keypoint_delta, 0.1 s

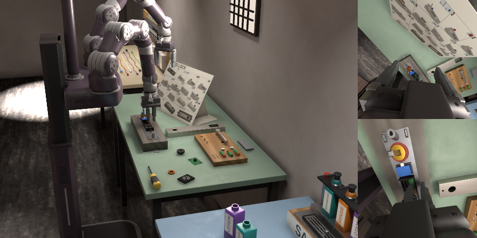R -146 859 2121, 0 100 0, 97 0 25, 19. L -78 623 2343, 0 100 -1, 88 0 -47, 94. Base. Camera 938, 0 38 93, 100 0 0

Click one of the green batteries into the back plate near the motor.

R501508500499500500500500500 L501500501499501499499501499 B500500500
